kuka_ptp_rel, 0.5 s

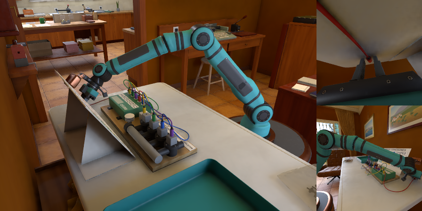R joints 12 37 77 48 36 -69, 1106 -123 18, 67 31 -68, -42 91 0, 24. Camera 980 999 558, -24 -86 -46, -96 27 -1

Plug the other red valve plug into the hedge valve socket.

PTP_REL {A1 -0.01, A2 -0.33, A3 0.08, A4 -0.29, A5 0.22, A6 0.41}
GRIP(0.2)
